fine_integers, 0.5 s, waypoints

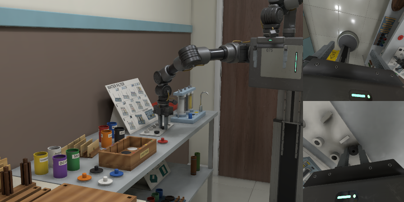R 407 -553 23, 0 0 -100, -1 100 0, 28. L 452 80 407, 0 0 -100, 26 -97 0, 110. Base. Camera 1994 758 528, -74 -65 -17, -66 75 0
40700,-55346,2335,95,-31372,26,2792,45208,8041,40740,-31110,-4099,-11,11000,0,0,0

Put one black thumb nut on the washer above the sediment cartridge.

40643,-55395,3412,154,-31400,-16,0,45212,8047,40737,-31112,-4098,-9,11000,-19,2,6
